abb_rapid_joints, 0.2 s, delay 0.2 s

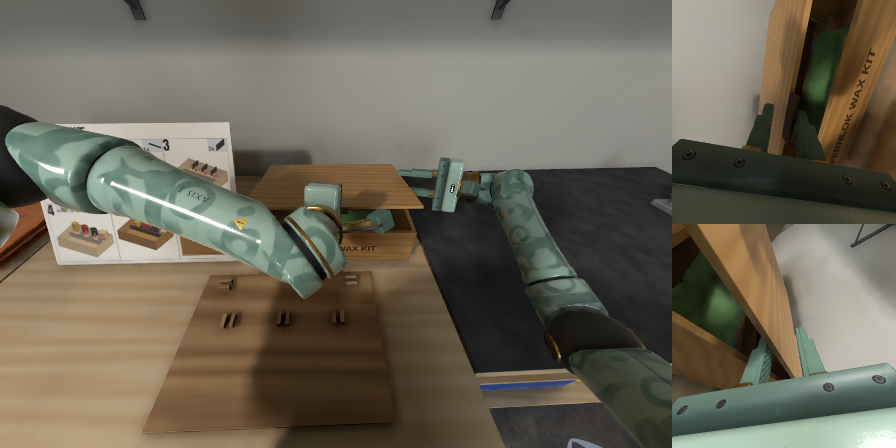R joints 62 21 -13 64 126 -84 -119, 702 -158 135, 35 93 -11, 28 1 96, 29. L joints 119 17 -107 123 63 -105 52, 564 7 164, 90 -13 -42, -42 5 -91, 26. Torso joints 198. Base. Head 0 42. Camera 215 0 437, 74 0 -67, 0 -100 0
T_ROB_R: MoveAbsJ [62.0,21.4,-13.4,64.3,125.9,-83.8,-118.8], vmax, fine, tool0;
T_ROB_R: g_MoveTo 29.0;
T_ROB_L: MoveAbsJ [119.0,17.3,-107.4,123.4,62.6,-105.2,52.3], vmax, fine, tool0;
T_ROB_L: g_MoveTo 26.0;
Set_torso [197.6];
Set_base [0.0,0.0,0.0];
Set_head [0.1,41.9];

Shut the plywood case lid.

T_ROB_R: MoveAbsJ [62.0,21.5,-13.3,64.1,126.1,-84.0,-118.9], vmax, fine, tool0;
T_ROB_R: g_MoveTo 35.0;
T_ROB_L: MoveAbsJ [119.0,17.3,-107.3,123.4,62.7,-105.2,52.3], vmax, fine, tool0;
T_ROB_L: g_MoveTo 25.8;
Set_base [0.0,-0.2,0.0];
